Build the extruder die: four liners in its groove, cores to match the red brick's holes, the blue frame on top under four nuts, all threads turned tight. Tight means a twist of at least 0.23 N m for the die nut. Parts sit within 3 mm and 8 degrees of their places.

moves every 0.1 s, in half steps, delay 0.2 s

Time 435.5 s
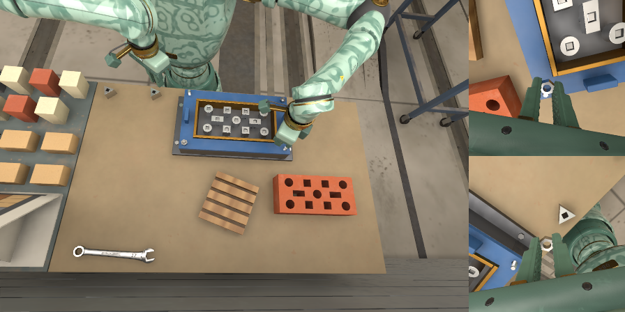C571 R462644358499600500412499548016e393577361 L554644312499600500538501592016e596590371

R577502485500408500500
R563502488500426500500
R547502489499448498500
R525502492499472498500
R509502495
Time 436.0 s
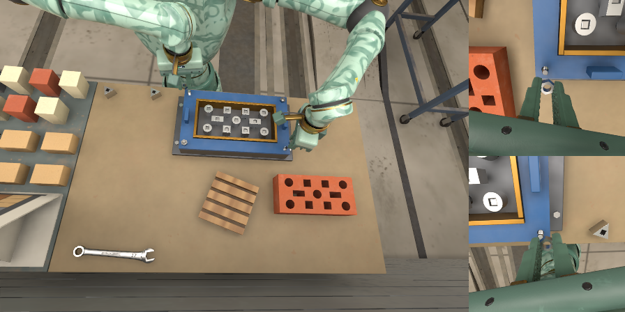C571 R480644355500600500403500476016e411574360 L559644311500600499526501597016e596591372

hold
R501502496500500500500
hold
R503502497
R503502497
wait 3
L500506494
hold
hold
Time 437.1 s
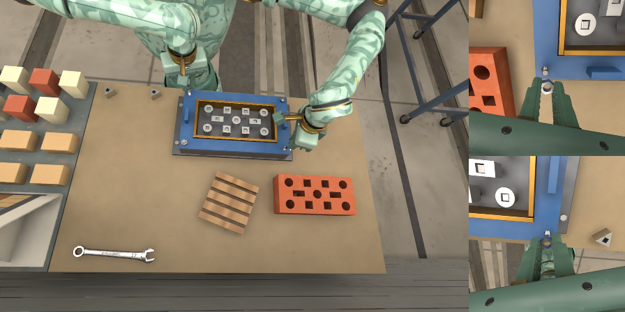C571 R481644355500600500404500471016e412574361 L559644310500600499526501597016e596591372

hold
R501518504e484510497 L496518495
R501534510e485522494 L489530493502500499500
R500532506 L492528494
R500522500 L498520494
